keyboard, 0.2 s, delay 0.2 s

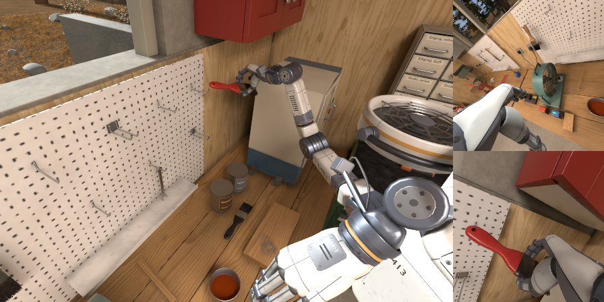R 82 378 903, -47 84 28, -36 -47 81, 45, tips 16 15 124, 24 75 125, 6 75 125, -10 43 56, -22 42 51. L 125 402 173, 0 100 0, 97 0 24, 96, tips 15 12 123, 21 -106 124, 4 -106 125, -13 -107 122, -28 -104 102. Camera 1809, 3 61 79, 100 -5 0

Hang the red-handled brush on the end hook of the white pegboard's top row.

R> a3 f5 w1 x14
